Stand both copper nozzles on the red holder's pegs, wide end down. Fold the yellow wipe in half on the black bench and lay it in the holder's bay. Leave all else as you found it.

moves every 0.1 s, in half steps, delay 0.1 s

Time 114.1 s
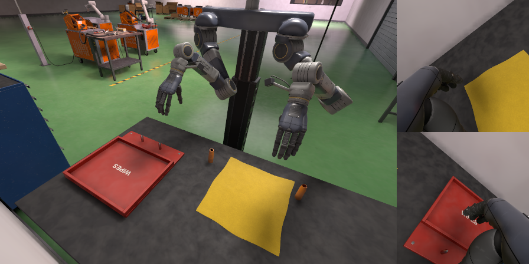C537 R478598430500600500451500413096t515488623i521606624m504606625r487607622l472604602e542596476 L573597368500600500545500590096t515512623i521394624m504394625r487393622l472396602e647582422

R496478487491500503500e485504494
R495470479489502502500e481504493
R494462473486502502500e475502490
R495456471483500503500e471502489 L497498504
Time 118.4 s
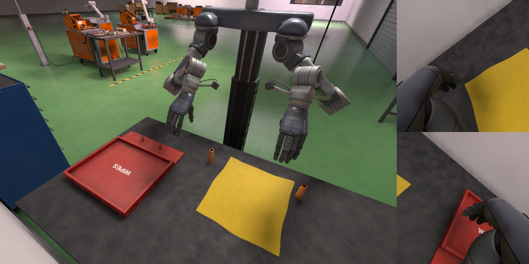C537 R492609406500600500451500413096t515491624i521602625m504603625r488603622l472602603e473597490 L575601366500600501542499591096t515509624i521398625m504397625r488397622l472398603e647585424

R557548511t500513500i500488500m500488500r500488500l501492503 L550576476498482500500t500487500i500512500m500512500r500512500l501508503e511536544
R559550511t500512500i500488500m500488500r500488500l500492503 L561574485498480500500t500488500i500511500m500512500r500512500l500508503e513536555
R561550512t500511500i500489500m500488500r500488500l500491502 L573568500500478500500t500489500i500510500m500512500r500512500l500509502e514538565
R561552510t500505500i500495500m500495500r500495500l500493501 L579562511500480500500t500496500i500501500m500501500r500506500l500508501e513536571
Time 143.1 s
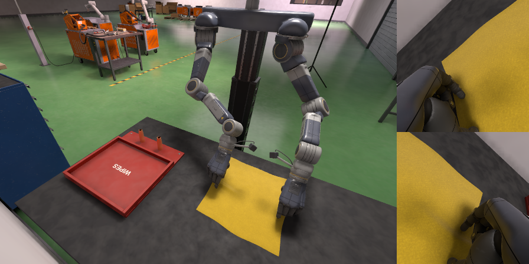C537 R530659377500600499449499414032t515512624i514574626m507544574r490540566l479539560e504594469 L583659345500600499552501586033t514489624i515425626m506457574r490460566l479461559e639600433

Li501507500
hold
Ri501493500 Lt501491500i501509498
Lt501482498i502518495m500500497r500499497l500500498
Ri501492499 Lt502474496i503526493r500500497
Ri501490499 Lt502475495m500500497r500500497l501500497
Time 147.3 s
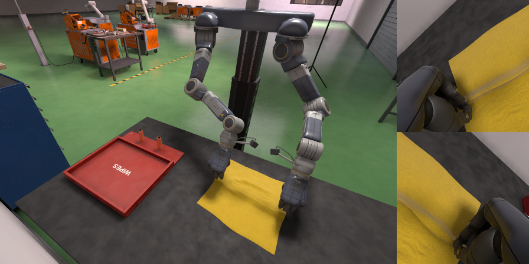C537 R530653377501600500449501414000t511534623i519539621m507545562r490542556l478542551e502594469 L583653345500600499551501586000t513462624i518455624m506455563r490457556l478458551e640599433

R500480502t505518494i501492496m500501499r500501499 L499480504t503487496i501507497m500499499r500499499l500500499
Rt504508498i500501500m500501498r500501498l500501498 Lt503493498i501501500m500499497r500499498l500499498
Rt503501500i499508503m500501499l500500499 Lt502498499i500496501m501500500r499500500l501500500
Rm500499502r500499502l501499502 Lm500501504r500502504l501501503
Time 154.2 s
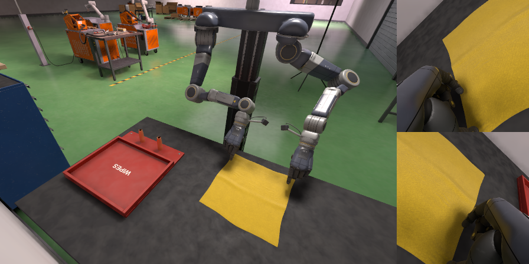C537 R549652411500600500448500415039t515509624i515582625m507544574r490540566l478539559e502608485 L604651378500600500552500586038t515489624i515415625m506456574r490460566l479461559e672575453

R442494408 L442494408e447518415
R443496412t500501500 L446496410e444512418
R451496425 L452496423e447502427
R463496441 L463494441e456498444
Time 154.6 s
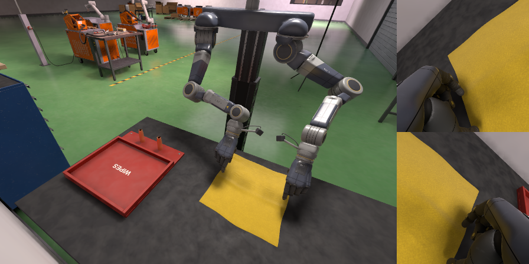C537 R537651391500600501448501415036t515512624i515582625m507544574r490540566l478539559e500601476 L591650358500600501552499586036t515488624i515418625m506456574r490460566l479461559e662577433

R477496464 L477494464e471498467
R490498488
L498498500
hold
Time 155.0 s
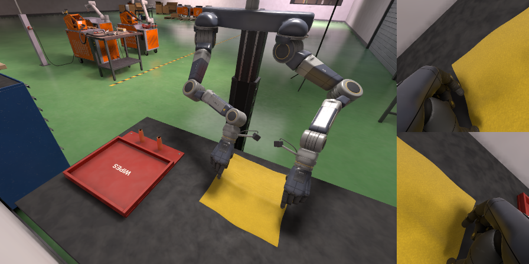C537 R533650383500600501448501414036t515512624i515582625m507544574r490540566l478539559e501596472 L587650351500600501552499586036t515488624i515418625m506456574r490460566l479461559e655576425

R499498504500500500500 L499498504
hold
hold
R502516511500504500500 L497516508500502500500
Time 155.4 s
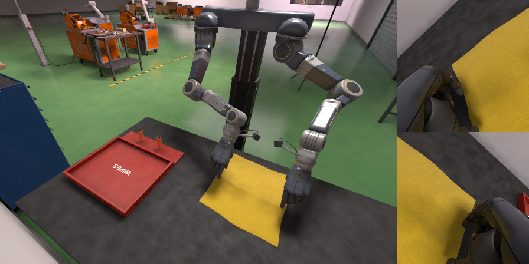C537 R533650384500600501448501414036t515512624i515582625m507544574r490540566l478539559e501597472 L587650351500600500552499586036t515488624i515418625m506456574r490460566l479461559e655576425

R507532517500506500500 L496534512498506502500
R507540517498504500500 L496540512498506500500
R504534513498504500500 L496536510500504500500
R500520510 L497520506
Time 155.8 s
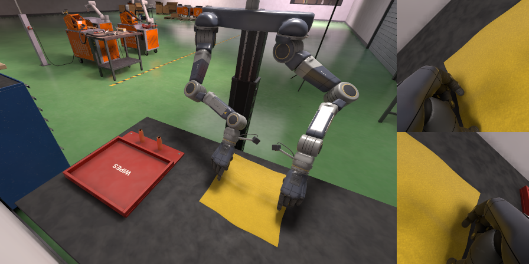C537 R534657386500600500446500416036t515512624i515582625m507544574r490540566l478539559e502599473 L586657352500600500554500584036t515488624i515418625m506456574r490460566l479461559e654579426

L497506504
R500498502
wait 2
R500502502 L500500502
R500504502 L499504504
R499506504 L499506504
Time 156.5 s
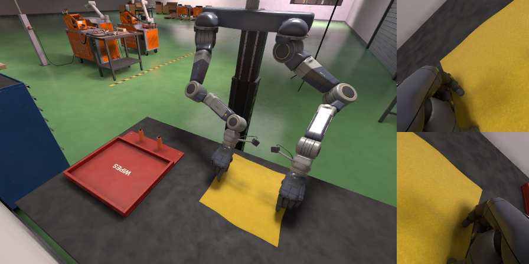C537 R534659387500600500445500417036t515512624i515582625m507544574r490540566l478539559e503599474 L586659353500600500555500584036t515488624i515419625m506456574r490460566l479461559e653581426

R499508504 L500508502t500499500
Rt500501500
R500508502
Ri500499501
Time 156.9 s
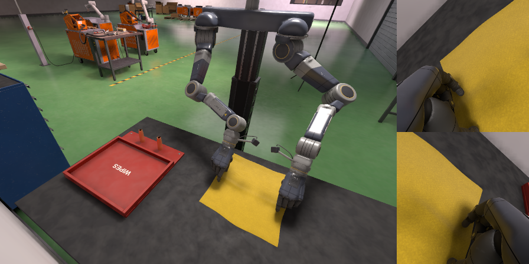C537 R534659387501600500445500417036t515512624i515582625m507544574r490540566l478539559e503599474 L586659353500600500555500584036t515488624i515419625m506456574r490460566l479461559e653581426

L499506504
Rt501501501 Lt500498501i501500500
hold
Rt501505500i501496500 Lt500495500i500504500
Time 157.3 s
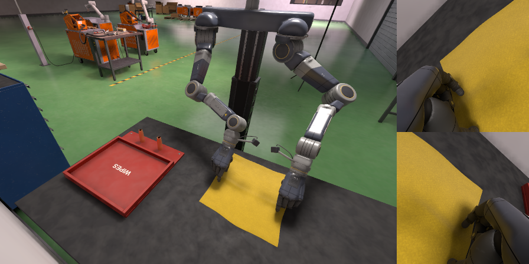C537 R534659387500600500445500417036t514512625i514581626m507544574r490540566l478539559e503599474 L586659353500600500555500584036t515488624i515419625m506456574r490460566l479461559e653581426

Rt501504500i501495500 Li500505500
R499508504 L502506502
Rt501505500 Li500505500
Lt501500500
Ri501494500 Li500505500
Lt501495500
Rt501500500 Lt501485499i501513499m500500497r500500498l500500498
Lt501477496i502521496r500500497
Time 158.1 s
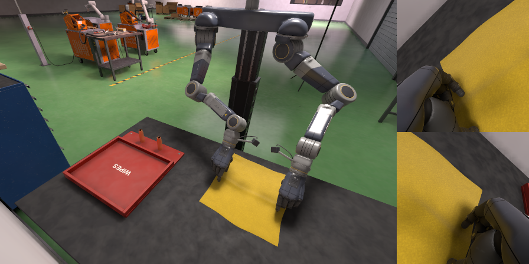C537 R534659386500600500445500417036t514512625i515580626m507544574r490540566l478539559e503599474 L586659353500600500555500583035t515488624i515421625m506456574r490460566l479461559e653581426

Lt502474495i503523495m500500497r500500497l501500497
Ri500494500 Lt502475495i503519495m500500497r500500497
Lt501484496i501511497m500500497r500500497l501499498
Rt501500500i500493500 L498502502t500489497i500508498m500500497r500500497l500500498
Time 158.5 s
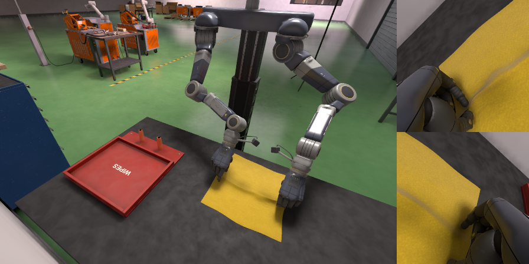C537 R534659386500600500445500417036t514511625i514578626m507544574r490540566l478539559e503599474 L586660353500600500555500584000t517463620i518446621m506456570r490460562l479461556e653581426

Ri501492499 Lt500491498i500507498m500500497r500500497l500500498
L500502502t501490498i501508498m500500497r500500497l500500498
Ri501491499 L500504502t501489497i502510497m500500497l500499498
L500506502t501488496i502511496m500500497r500499498l500499498
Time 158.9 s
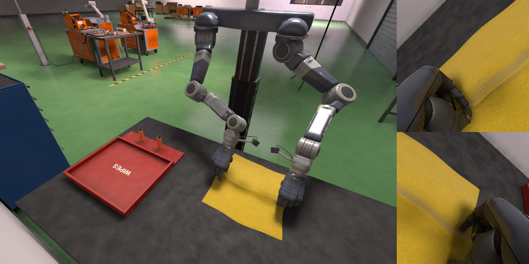C537 R534659386500600499445500417033t514511624i515573625m507544574r490540566l478539559e503599474 L586660353500600500555500584000t516461621i517446622m507456566r491460559l479460554e653581426

Ri500495500 Lt501487496i502512496l500499498
Ri500495500 Lm500499498
Ri500494500 Lt501486495i502513495r499499499l500499499
Ri500493500 Lt501485495i502514495m500499499
R499510506i500492500 Lr499499499
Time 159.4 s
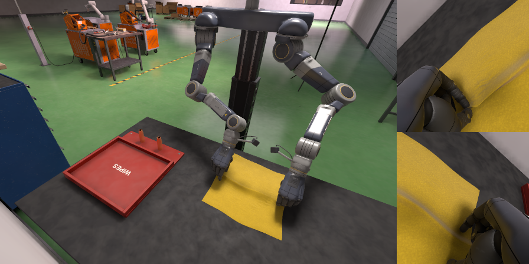C537 R534659386500600499445499417032t514511625i515571626m507544574r490540566l478539559e503599474 L586660353499600500555501584000t516461622i517447623m507455563r490459557l478459551e653581426

Rt501502500i501495499 Lt501484494i502514494r500498499
Rt501512499i502486497m500500499r500500499l501500499 L504506503t501483494i502515494
Rt501521497i503478493m500500497r500500497l501500497
Rt501527495i504473491
Rt502525495m500500497r500500497l501500497 Lt502482493i503516493
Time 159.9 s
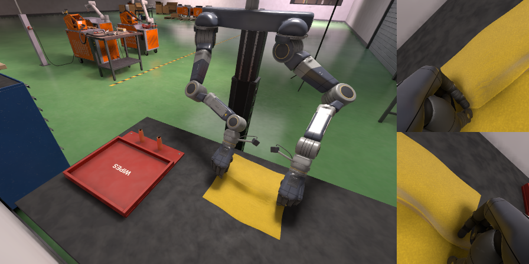C537 R535659387501600500445500416017t515517624i517554622m507544572r490540564l479539557e503599474 L586659353499600500555501583000t516461623i517447623m507455562r490457556l478458551e653581427

R496508499t502520495i502491497m500500497r500500497l500500498
Rt501512497i501495500m500500497l500500498
Rt501511498m500500497r500500497l500500498
Rt501512497i500494498m500500497l500501498
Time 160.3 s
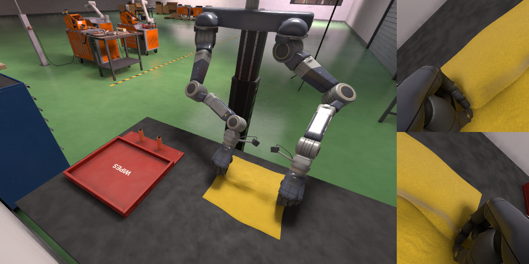C537 R535660387501600500445500417000t515533621i519543619m507544569r491540561l479539555e503599474 L586659353499600500555501584000t516461623i518447624m507455562r490457556l478458551e653581426

R496500501t502514496i501492497m500500497r499501497l500501498 L502504500
R496482501t502515495i502490496m500500497l500501498 L502484500
R498458502t502515495m500500497 L502462502t501481493
R500444502t502516495i502488495m500501498r500501499l500501499 L500448502i502517492
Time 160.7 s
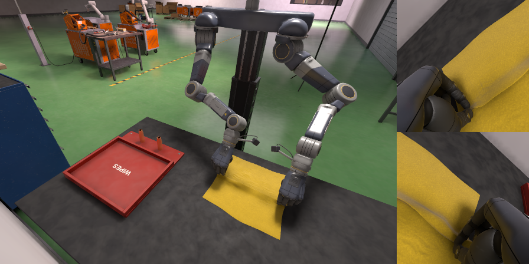C537 R534657387500600500445500417000t514534622i518543621m507544565r490541558l479541552e503599474 L586657353500600500555500584000t516461623i518447624m507455562r490457556l478458551e653581427

R499448506t503517495i502488495m500501498l500501499 L499448506
R499468506t501503502i499507504m499499511r500499509l500498508 L499466506t501481492
Rt501504502i498508504
Rt501505501
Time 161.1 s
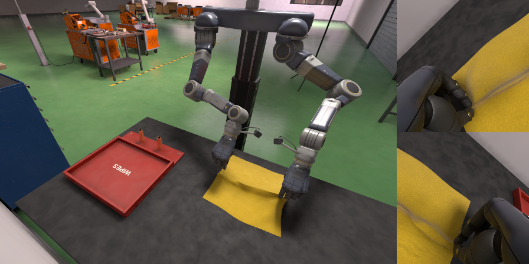C537 R534648387500600500445500417000t514534624i518546624m506543569r490540562l478539556e501598473 L586649353500600500555500584000t519461623i521447624m507455562r490457556l478458551e656577427

R500500502t501507500 L500498502
Ri500501500
R499498504t501506498i500497499m500500499r500500499l501500499
Rt501503499i500499500
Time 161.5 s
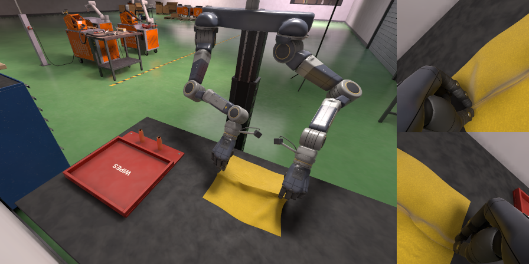C537 R534648387500600500445500417000t514538625i517549625m506543574r490540566l478539560e501598473 L586649353500600500555500584000t519461623i521447624m507455562r490457556l478458551e656577427

Ri500501500
Rt501506498i500498499
R500500502498500502500m500500499r500501499
R500506502493500505500t501500499i500502500
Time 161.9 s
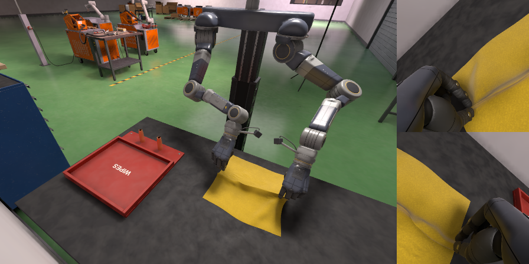C537 R534648387500600500445500417000t514539624i517551625m506543573r490540565l479539559e501598473 L586649353500600500555500584000t519461623i521447624m507455562r490457556l478458551e656577427

R501510504489500506500t501491500i499512501m500500501r500500501l500500501
R503512505487500508500t501486500i498518501
R502512502486500510500i498514500
R502514502486500510500
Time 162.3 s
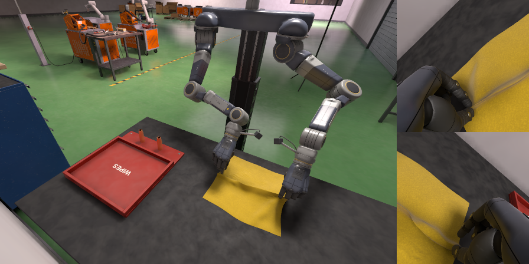C537 R534651387495600492445490417009t515530624i515564626m506543574r490540566l479539559e501600475 L586649353500600500555500584000t519461623i521447624m507455562r490457556l478458551e656577427

R504514503487500508500
R504514503489500506500
R502518502491500505500i500501500
R500522502495500503500
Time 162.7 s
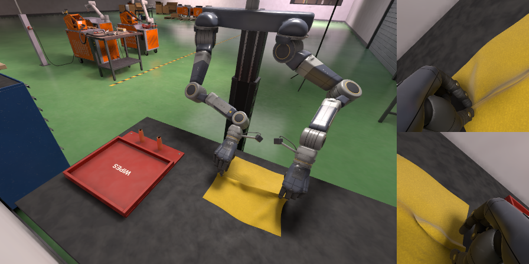C537 R535654386489598483446480418015t515525624i515567625m506543574r490540566l479539560e503602477 L586649353500600500555500584000t519461623i521447624m507455562r490457556l478458551e656577427

R498522502
R498512502
R500502502
hold
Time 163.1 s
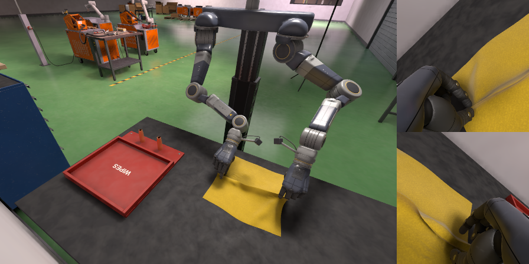C537 R535658386488598482446478419015t515526624i515568625m506543574r490540566l479539560e504602477 L586649353500600500555500584000t519461623i521447624m507455562r490457556l478458551e656577427

hold
R516500490502500498500
R532500479507500497500
R543500472507500495500
R543500470507500493500t502499501
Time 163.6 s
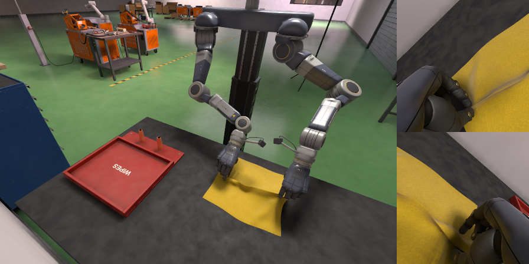C537 R539658383489598485446482418015t514526624i515568625m506543574r490540566l479539560e508600474 L586649353500600500555500584000t519461623i521447624m507455562r490457556l478458551e656577427

R541500470507500495500
R537498471505500495500t503499501
R533500473505500495500t504499501
R528500474505500497500
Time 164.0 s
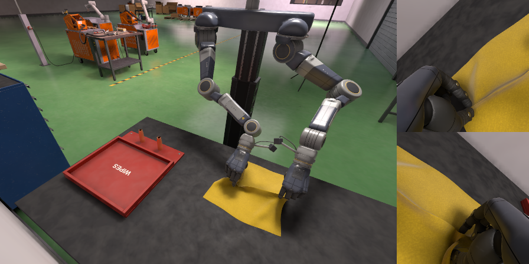C537 R548658376493599490445488417016t513525625i515568625m506543574r490540566l479539560e519593467 L586649353500600500555500584000t519461623i521447624m507455562r490457556l478458551e656577427

R518498487t504500500
hold
hold
hold
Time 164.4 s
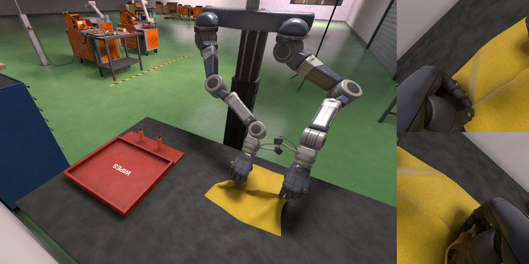C537 R552658373494600492445490417016t516525625i515568625m506543574r490540566l479539560e527587464 L586649353500600500555500584000t519461623i521447624m507455562r490457556l478458551e656577427

hold
Rt501501500
R493500507t499504499i500497499
R484500514t499511498i501490498m500500498r500500499l500501499
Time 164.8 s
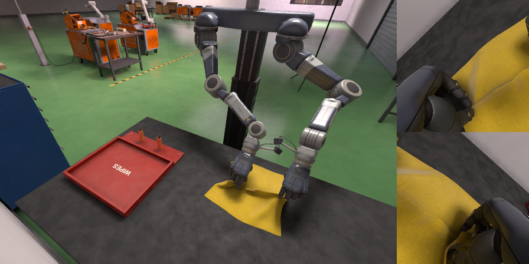C537 R551658373494600492445490417016t517525625i515568625m506543574r490540566l479539560e527587464 L586649353500600500555500584000t519461623i521447624m507455562r490457556l478458551e656577427

R474500520t498504499i500497499m501500500r500500501l500501500
R472500526t500510498i501492498m500500498r500500498l500500498
R469500527t499500500i500501500m500500501r500500501l501500500
R469498527t500507498i501493498m500500499r500500498l500500499e455520515
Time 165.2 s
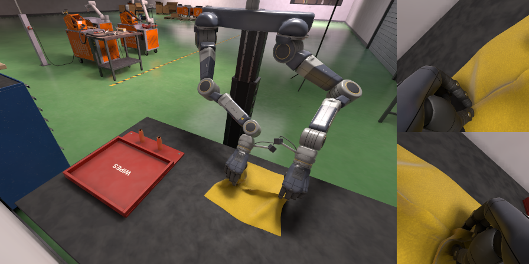C537 R546659377494600492445490417003t516534623i516560624m506543573r490540565l478539558e519592466 L586649353500600500555500584000t519461623i521447624m507455562r490457556l478458551e656577427

R470498526t501512496i502488496m500500497r500500497l500500497
R470500526t501511497i501489497l501500497
R470500526t500505499i500495499m500500497r500500497
R470500524t500502500i500498500m500500497r500500497l501501498
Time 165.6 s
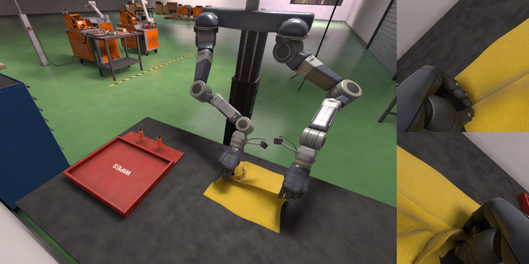C537 R540659382494599492445490417000t516539622i517555622m506543570r490540562l479539556e510597471 L586649353500600500555500584000t519461623i521447624m507455562r490457556l478458551e656577427

R477498519500500500500t500500501i500501501m500500497l500500498
R486500512t500499501i500502501m500500497r500500497l500500498
Rt499498500i499502501m500501498r500501498l500501499
Rt499498500i499502501m500501500r500502500l500501500
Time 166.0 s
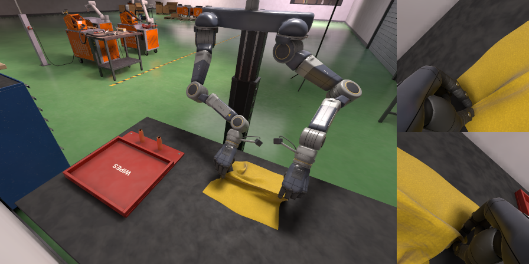C537 R536658385495599491445490417000t516538623i517556624m506543566r490540559l479540554e505600475 L586649353500600500555500584000t519461623i521447624m507455562r490457556l478458551e656577427

Rt499498501i499502501m500500502r500501502l500500502
Rt500498501i500502501m500500503r500500503
Rm500499503l500499503
Rm500500503r500500502
Rm500500503r500500502
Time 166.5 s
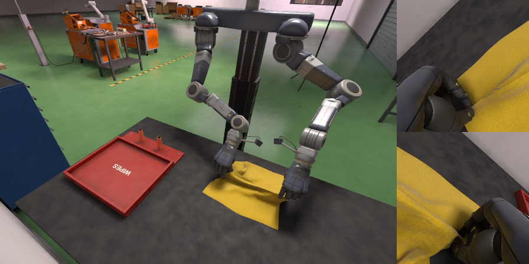C537 R536659385494599492445490417001t515535624i516559625m507543569r490541562l478540556e505600475 L586649353500600500555500584000t519461623i521447624m507455562r490457556l478458551e656577427

Rl501500501
Rr500500502l501500501
Rm500500501
R500498502t500496501i499504501l500500501 L497500504t498488495i497512494m500500502r500500501l500500501
R502496500t500488501i499512501m500500502r500500501l500500501 L497504504t497506500i495494500m500501506r500501504l500500503
Rt500482500i499518500r500499502l500500502 L497504506t498521501i497478501m500501511r500501506l501503506
R502496500t500485500i500516500 L495504505t499524502i498475502r500502508l500502504
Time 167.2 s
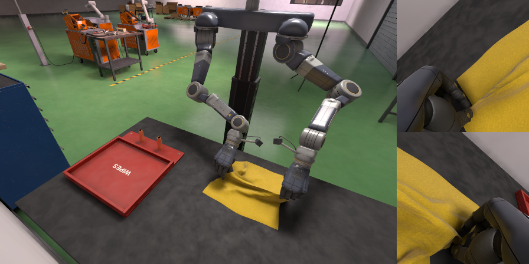C537 R536658385495599492445490417008t515531625i516563626m507544573r490541565l479539558e505600474 L586649353500600500555500584000t515461623i517446624m507456565r490458557l478458552e656578427

R502496500i500509500 L495504505
R502494500 L495504505t500508500r500501503l500500502
R502478500 L496494501r500500502
R500456500 L494480497r500500501
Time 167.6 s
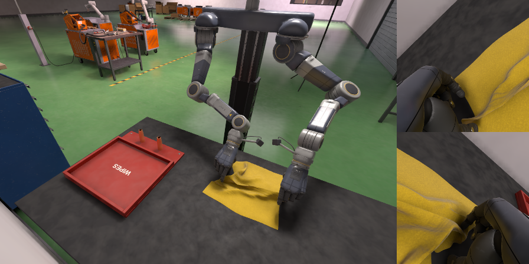C537 R537658385495599492445490417030t515516625i515578626m507544574r491540566l479539560e506600474 L585651354500600500555500584030t515484625i515422626m507456574r490460565l478460557e656578427

R482448485502498498500 L487476482500498500500l501500502
R461454465505496497500 L473480465500496500500
R440474448507494495500 L461490451500494500500e455490454
R429492440509494493500 L456500444498494500500e443496452
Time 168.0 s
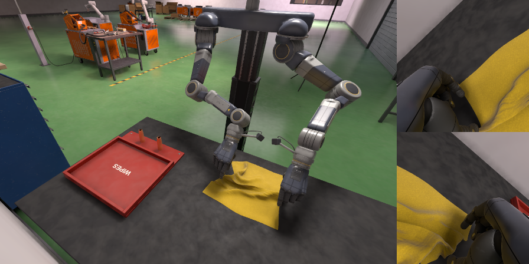C537 R533648381496600493446492416031t515515625i515578626m507544574r491540566l479539560e503597471 L582647349500600500554500584031t515485624i515422626m507456574r490460566l479461559e652577423

R436500447509494493500 L463504452498494500500e447498461
R452500460505496497500 L471504467
R473498479502498498500 L484500483498498500500
L496496497498498500500
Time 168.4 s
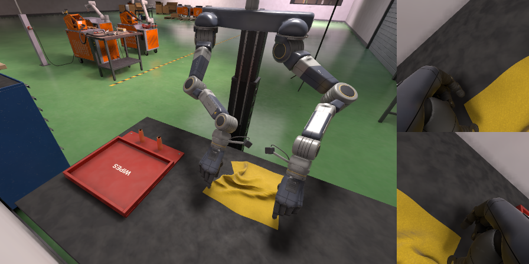C537 R520648369500600500450500414031t515516625i515578626m507544574r491540566l479539560e502589465 L574648338500600500550500586031t515485624i515422626m507456574r490460566l479461559e642576414

hold
R499498504 L499498504
hold
hold
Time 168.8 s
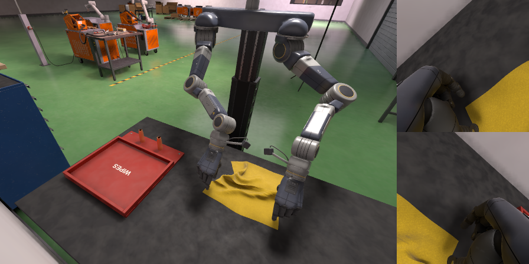C537 R519648368500600500450500413031t515516625i515578626m507544574r491540566l479539560e502589465 L574648338500600500550500587031t515485624i515422626m507456574r490460566l479461559e641576414

L500498502
R498500502
hold
R500498502
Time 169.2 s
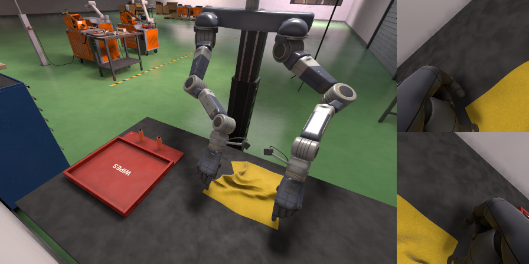C537 R519648368500600500450500413031t515516625i515578626m507544574r491540566l479539560e502588465 L574648337500600500550500587031t515485624i515422626m507456574r490460566l479461559e641576414

hold
hold
R501520504500504500500 L498520500500496500500
R504542503500508500500 L497542495500492500500
R504548503498508500500 L495550495500492500500
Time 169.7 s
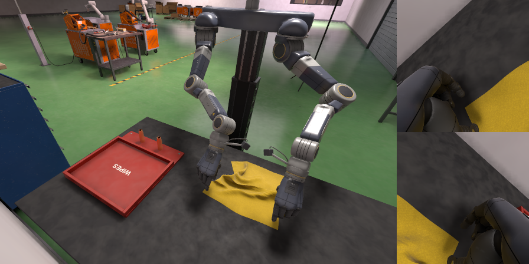C537 R519650367500600500449500414031t515516625i515578626m507544574r491540566l479539560e503588464 L573649337500600500549500587031t515485624i515422626m507456574r490460566l479461559e640577414

R502540502498506502500 L497542495500494500500
R499524504 L498524500
R499506504 L499506504
hold
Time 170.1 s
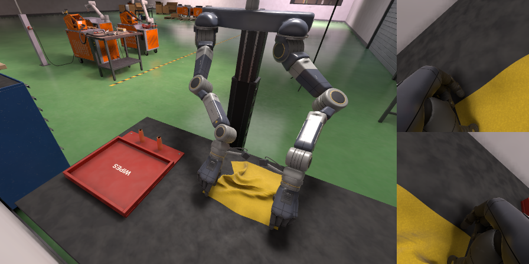C537 R519659367499600500445500416031t515516625i515578626m507544574r491540566l479539560e509588463 L573659336500600500545500589031t515485624i515422626m507456574r490460566l479461559e635581414

hold
hold
L500498502
hold
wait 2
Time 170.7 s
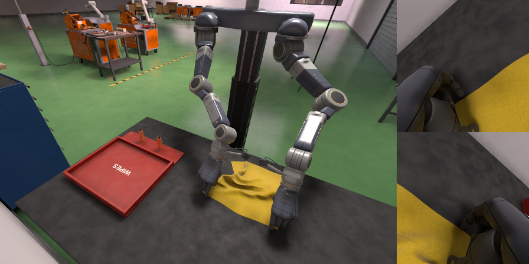C537 R519659367499600500445499416031t515516625i515578626m507544574r491540566l479539560e509588463 L573659336500600500545500589031t515485624i515422626m507456574r490460566l479461559e635581414

R501498504
R501500504 L500500502
R499502504 L500504502
R499504504 L499504504
L499504504
Rt500499500 Li501500500
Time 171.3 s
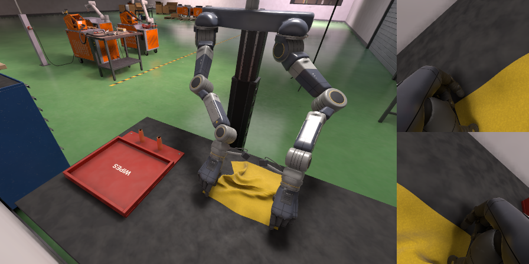C537 R520659367500600500445499416030t515516625i515578626m507544574r491540566l479539560e510588463 L573659336500600500545500589031t515485624i515421626m507456574r490460566l479461559e635582414

R497506504
Lt499500500
Li500501500
R499504504t500505500i500494500 Lt499495500i500505500
hold
R499504504500500500500 Li500506500
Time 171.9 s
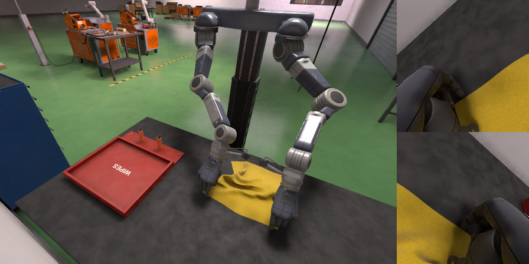C537 R520659367500600500445500416029t515516624i515576626m507544574r491540566l479539560e510587463 L573659336500600500545500590031t515485624i515422626m507456574r490460566l479461559e635582414

Rt500505500i500493500 Lt500495500i500506500
Rt500505500 Lt500495500i500506500
Rt500506500i500492499 Li500507500
Rt500506500i500491499 Lt500499500i500508500
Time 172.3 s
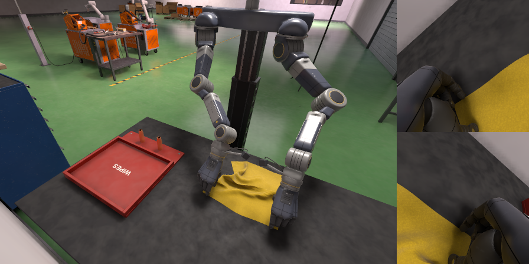C537 R520659367500600500445500416025t515518625i515573626m507544574r491540566l479539560e510587463 L573659336500600500545500589028t515484625i515426626m507456574r490460566l479461559e635582414

Ri500492499 L499504504i500509499
Rt500507500i500495500 Li501510499
Rt501507499i501495500 Li501509499
Rt501503499i501495500 Li501506500
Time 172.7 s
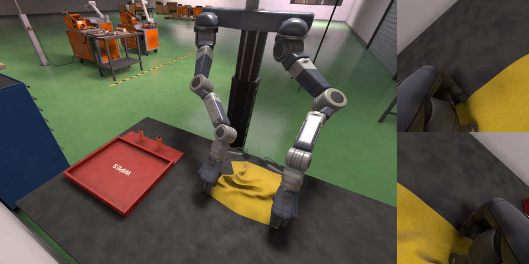C537 R520659367500600500445500416020t514520625i515564625m507544574r491540566l479539560e510587463 L573659336500600500545500589024t515483625i515433626m507456574r490460566l479461559e635582414

Ri501494500 Li501505500
R495504503i500495500 Li501506500
Ri500494500 L499506504i501507500
Rt500501500i500494500 Li501507500
